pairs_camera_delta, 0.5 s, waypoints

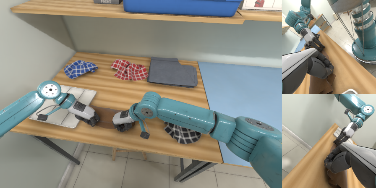R -76 158 567, -1 66 75, -98 -17 14, 0, tips 15 46 121, 21 54 124, 5 56 124. L -230 136 586, 0 66 75, -99 -10 9, 0, tips 15 -47 122, 21 -54 124, 4 -53 123. Base. Head 9 49. Camera 1323, 0 -66 -75

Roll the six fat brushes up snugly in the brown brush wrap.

R: position x=+4 y=-20 z=-13 rotation rx=-0.2 ry=+0.2 rz=-0.1 thumb thumb_x=+2 thumb_y=+12 thumb_z=-5 index index_x=-1 index_y=-9 index_z=-4 middle middle_x=+0 middle_y=-5 middle_z=-2 | L: position x=-1 y=-18 z=-15 rotation rx=+0.0 ry=-1.4 rz=-1.2 thumb thumb_x=+2 thumb_y=-13 thumb_z=-6 index index_x=-1 index_y=+11 index_z=-4 middle middle_x=+0 middle_y=+3 middle_z=-1 | base forward=+0 left=+0 turn_left=+0.0
